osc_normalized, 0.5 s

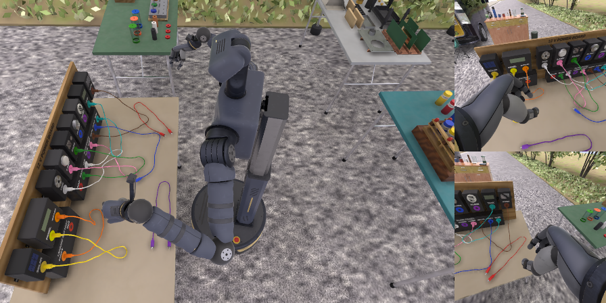R 409 -396 1117, 18 50 -85, 94 -34 0, 13, tips 15 27 124, 16 67 126, 6 43 74, -10 40 66, -22 39 60. L 401 395 1114, 18 -50 -85, -94 -35 0, 14, tips 15 -26 125, 15 -67 125, 7 -43 74, -10 -40 66, -21 -39 60. Base. Camera 1 739 2057, 4 -57 -82, -99 -16 6

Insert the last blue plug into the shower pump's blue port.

[0.004, 0.000, -0.001, 0.000, 0.000, 0.000, 0.73, 0.000, 0.000, 0.000, 0.000, 0.000, 0.000, 0.000, 0.000, 0.000, 0.000, 0.000, 0.000, 0.000, 0.000, 0.000, -0.002, -0.002, -0.002, 0.000, 0.000, 0.000, 0.72, 0.000, 0.000, 0.000, 0.000, 0.000, 0.000, 0.000, 0.000, 0.000, 0.000, 0.000, 0.000, 0.000, 0.000, 0.000, 0.000, 0.001, 0.515]
